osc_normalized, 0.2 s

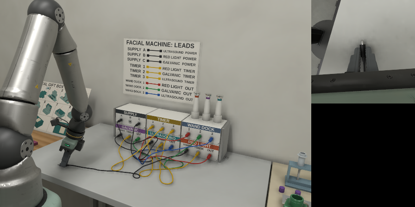R 325 153 16, -17 29 -94, 86 51 0, 10. Base. Camera -280 -630 509, 82 51 -25, 53 -84 4

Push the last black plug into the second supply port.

[0.000, 0.000, 0.013, 0.000, 0.000, 0.000, 1.00, 0.000, 0.000, 0.000]
